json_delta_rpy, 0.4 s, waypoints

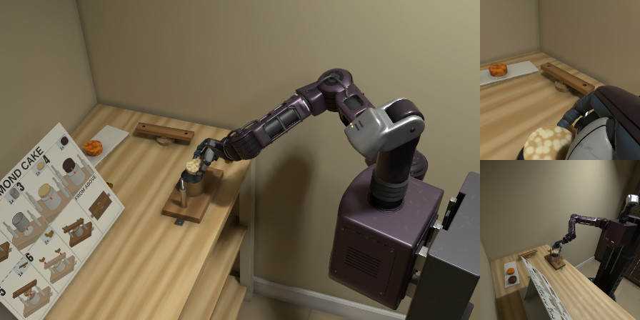R 600 -132 977, 43 43 -79, 71 -71 0, 33, tips 13 7 105, 13 68 105, 5 37 54, -8 35 48, -18 35 43. Base. Camera -136 778 2042, 41 -62 -67, -84 -54 -1

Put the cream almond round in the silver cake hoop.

{"arm": {"position": {"x": 10.8, "y": 5.7, "z": -27.3}, "rotation": {"roll": 0.0, "pitch": -0.3, "yaw": -0.4}, "grip": 0.23, "thumb": {"thumb_x": 0.3, "thumb_y": 7.4, "thumb_z": -0.4}, "index": {"index_x": 0.3, "index_y": -7.2, "index_z": -0.1}, "middle": {"middle_x": 0.0, "middle_y": 0.0, "middle_z": -0.1}, "ring": {"ring_x": -0.1, "ring_y": -0.3, "ring_z": -0.1}, "little": {"little_x": 0.2, "little_y": 0.0, "little_z": -0.1}}, "base": {"forward": 0.0, "left": 0.1, "turn_left": 0.0}}
